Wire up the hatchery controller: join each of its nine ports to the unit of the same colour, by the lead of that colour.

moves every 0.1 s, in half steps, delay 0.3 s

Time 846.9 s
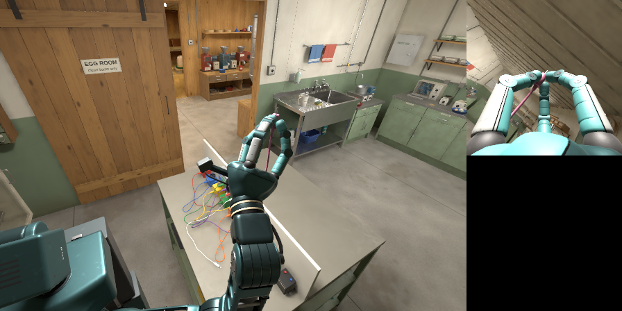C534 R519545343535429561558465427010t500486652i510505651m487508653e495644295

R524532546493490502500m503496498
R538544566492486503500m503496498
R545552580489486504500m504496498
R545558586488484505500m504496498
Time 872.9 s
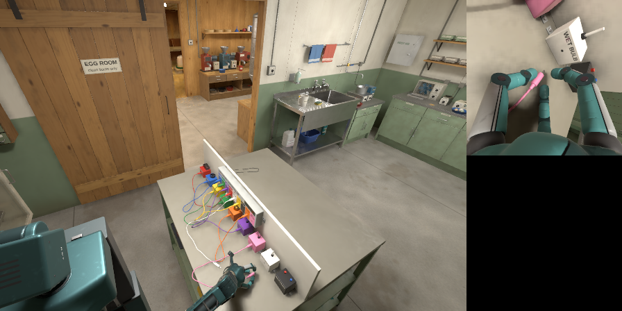C534 R529764385572557540567459438028t500477652i519511653m481511652e445742318

R498508499t500505500i497498499m503498499
R498508499t500503499i495497498m505497498
R500508500t500502499i495497498m505497498
hold
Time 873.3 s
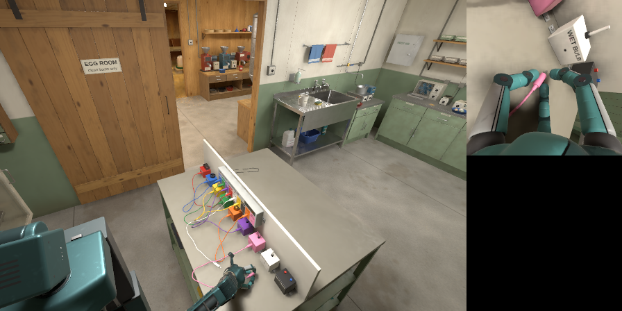C534 R529766385572557540567459438017t500484652i515509653m486508652e445742318

hold
R501504498
R501502498
hold
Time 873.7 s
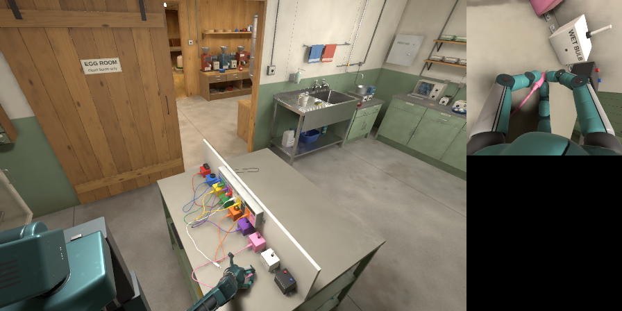C534 R529766386572557540567459438011t500485651i510506650m488507652e445742317

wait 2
R501498498t500502499i499499499m504498498
R501496498
R500492500t500502500i499500500m503498499
R500490500i501500501m502498499
R500486500
R500482500m503498499
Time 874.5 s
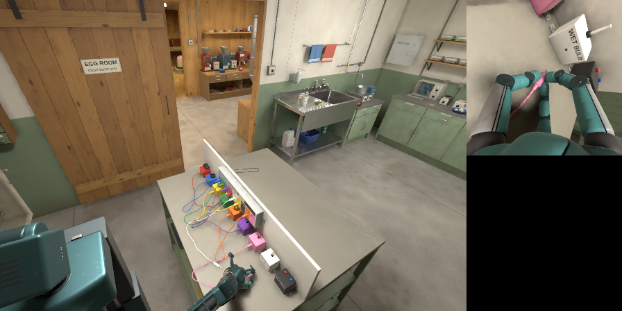C534 R529766385572557540567459438010t500485651i509505650m488507651e445742318

R500474500t500503499i499500500
R499464502
R499452504
R498444512
